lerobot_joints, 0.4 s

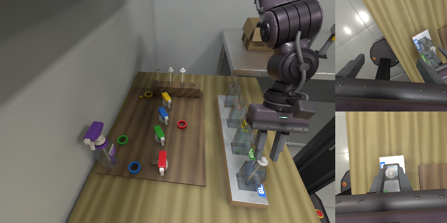R joints 63 84 -86 127 -47 -17 -92, 411 -256 200, 35 25 -90, 57 -82 0, 26. L joints 146 -8 -135 98 -28 48 -159, 441 -51 386, 0 0 -100, 0 -100 0, 110. Torso joints 922. Base. Camera 723 -284 562, -52 -49 -70, -67 74 -2
{"right_j1.pos": 62.9, "right_j2.pos": 83.9, "right_j3.pos": -85.8, "right_j4.pos": 127.2, "right_j5.pos": -46.8, "right_j6.pos": -16.8, "right_j7.pos": -91.6, "right_grip.pos": 24, "left_j1.pos": 146.1, "left_j2.pos": -7.9, "left_j3.pos": -134.5, "left_j4.pos": 98.5, "left_j5.pos": -28.5, "left_j6.pos": 48.0, "left_j7.pos": -159.1, "left_grip.pos": 100, "t1.pos": 921.8, "forward.pos": 0.0, "left.pos": 0.0, "turn_left.pos": 0.0}

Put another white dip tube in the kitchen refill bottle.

{"right_j1.pos": 62.3, "right_j2.pos": 99.7, "right_j3.pos": -84.5, "right_j4.pos": 129.7, "right_j5.pos": -43.7, "right_j6.pos": -6.7, "right_j7.pos": -99.5, "right_grip.pos": 24, "left_j1.pos": 146.1, "left_j2.pos": -7.9, "left_j3.pos": -134.5, "left_j4.pos": 98.5, "left_j5.pos": -28.5, "left_j6.pos": 48.0, "left_j7.pos": -159.1, "left_grip.pos": 100, "t1.pos": 921.8, "forward.pos": -0.1, "left.pos": -0.1, "turn_left.pos": 0.0}
